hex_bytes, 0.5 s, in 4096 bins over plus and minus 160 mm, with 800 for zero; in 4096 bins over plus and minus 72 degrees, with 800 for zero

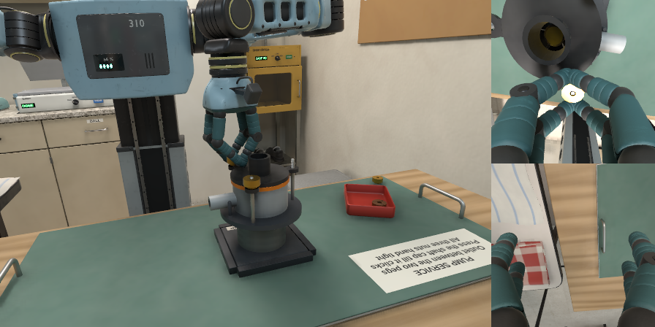R -460 79 423, 0 100 0, 99 0 17, 112, tips 19 -66 131, 19 66 131, -19 66 131, -19 -66 131. L -28 165 516, 0 100 0, -90 0 -44, 0, tips 19 1 128, 19 -7 133, -19 -3 130, -19 5 131. Base. Camera 322, -1 33 94, 100 4 0

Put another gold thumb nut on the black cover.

8008008008008008000008008008008008008008008008008008008007FF7FE8008047FEE9FFFF800800800800800800800800800800800800800800800
